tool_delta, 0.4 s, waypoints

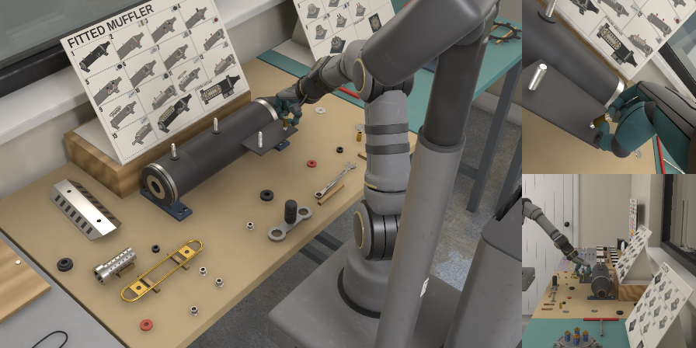R 61 903 1231, -4 100 3, -61 -5 79, 3, tips 15 26 90, 16 46 91, 5 38 53. Base. Camera 1828, 0 66 75, 100 0 0

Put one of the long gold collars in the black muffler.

R500500511500500500497t500505498i501496498m500500500
